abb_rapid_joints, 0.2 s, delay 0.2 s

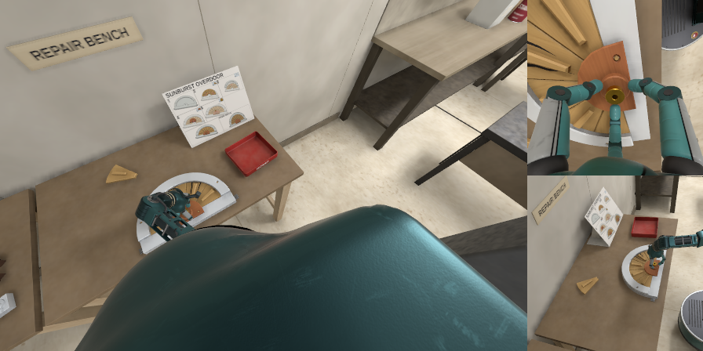R joints -17 18 75 -37 -78 -110, 510 66 910, 0 1 -100, -65 76 1, 45, tips 0 -30 152, 27 16 152, -26 15 152. Torso joints 842. Base. Head -37 61. Camera 82 -40 1719, 39 -30 -87, -60 -80 0
MoveAbsJ [-17.1,18.0,75.0,-36.7,-77.6,-110.1], vmax, fine, tool0;
g_MoveTo 44.6;
Set_thumb [0.0,-30.3,152.3];
Set_index [27.0,15.6,152.2];
Set_middle [-26.3,15.2,152.3];
Set_torso [841.7];
Set_base [0.0,0.0,0.0];
Set_head [-37.2,60.5];

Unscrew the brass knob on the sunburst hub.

MoveAbsJ [-16.8,31.6,52.4,-34.5,-104.0,-61.0], vmax, fine, tool0;
g_MoveTo 45.3;
Set_thumb [0.0,-29.7,151.9];
Set_index [27.2,15.3,152.2];
Set_middle [-27.3,15.7,152.9];
Set_base [-0.2,0.0,0.0];
